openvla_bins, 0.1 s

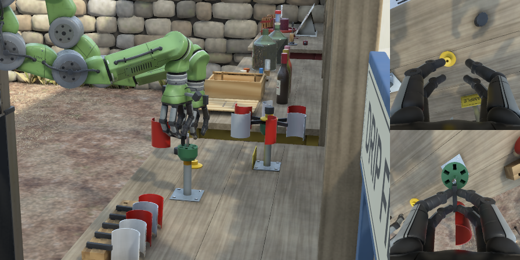R -53 7 1917, -1 96 29, -65 21 -73, 4, tips 18 -10 146, 18 10 146, -18 10 146, -18 -10 146. L -2 9 2201, -1 96 27, 49 -23 84, 37, tips 19 27 147, 18 -26 147, -18 -26 147, -18 26 146. Base. Camera 718, 1 -96 -27

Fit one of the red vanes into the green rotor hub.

128 132 129 129 129 129 0 128 128 128 128 128 128 128 129 128 128 127 128 128 128 128 128 128 128 75 128 128 128 128 128 128 128 128 128 128 128 128 128 128 128
